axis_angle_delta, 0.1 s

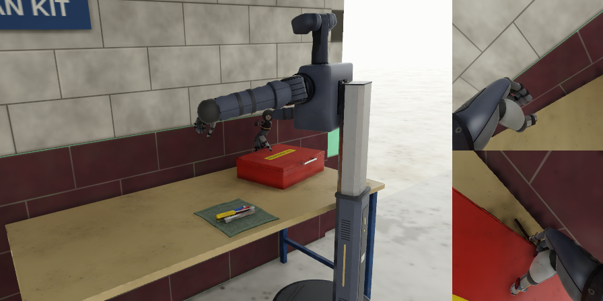R 530 -326 120, -34 5 -94, 93 -13 -34, 72, tips 15 -12 123, 16 105 124, 6 44 74, -10 40 67, -22 39 60. L 582 142 323, 37 -12 -92, -88 27 -39, 30, tips 15 -24 124, 21 -70 125, 4 -70 126, -13 -69 122, -27 -72 109. Base. Camera -571 1520 697, 58 -77 -25, -81 -59 -4

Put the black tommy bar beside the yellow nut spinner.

right position: -0.2 0.0 0.0; gripper: 7.1; thumb: 0.0 0.1 0.0; index: 0.0 0.1 0.0; middle: 0.0 0.0 0.0; ring: 0.0 0.0 0.0; little: 0.0 0.0 0.0
left position: 0.0 0.0 0.0; gripper: 3.0; thumb: 0.0 0.1 0.0; index: 0.0 0.0 0.0; middle: 0.0 0.0 0.0; ring: 0.0 0.0 0.0; little: 0.0 0.0 0.0
base: 0.0 0.0 0.0
